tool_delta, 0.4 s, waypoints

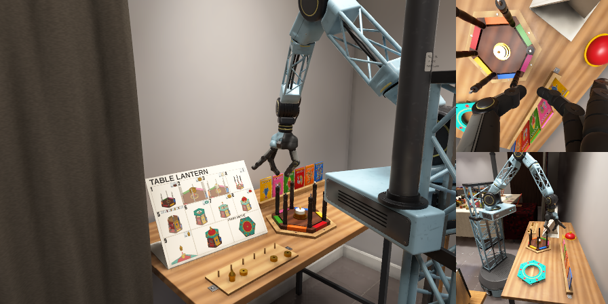R 228 381 1342, -5 100 3, -90 -6 44, 20, tips 0 -23 176, 30 119 162, 0 20 178, -30 122 160. Base. Camera 1377, 0 21 98, 100 2 0

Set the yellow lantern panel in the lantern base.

R440593527496497547501t500499500i500506494m500501500r500504496 B500500500
